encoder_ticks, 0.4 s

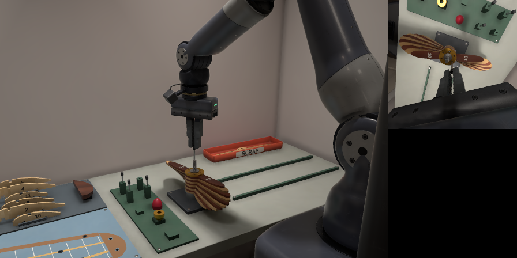R joints -12 35 88 0 57 67, 501 93 154, 0 0 -100, 82 57 0, 7. Torso joints 519. Base. Camera -277 539 476, 83 -47 -30, -50 -87 0
1914,2452,3049,2048,2693,2808,7,519,0,0,2048

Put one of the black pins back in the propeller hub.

1913,2458,3053,2048,2682,2808,6,519,0,0,2048
